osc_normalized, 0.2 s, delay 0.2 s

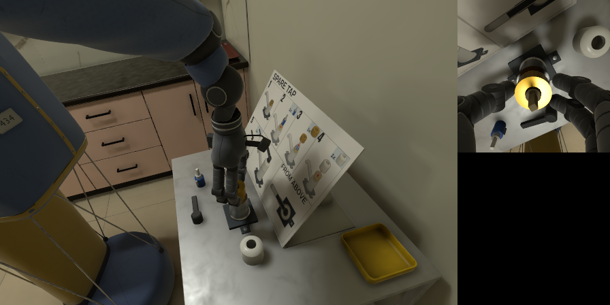R 727 -172 115, -1 0 -100, -34 -94 0, 45, tips 0 -35 176, 15 33 178, -15 32 178. Base. Camera 768 -581 561, -8 77 -63, 99 1 -12

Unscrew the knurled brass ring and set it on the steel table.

[-0.004, -0.003, 0.001, -0.007, 0.005, -0.588, 0.40, 0.000, 0.000, 0.000, 0.000, 0.000, 0.000, 0.000, 0.000, 0.000, 0.000, 0.000, 0.000]
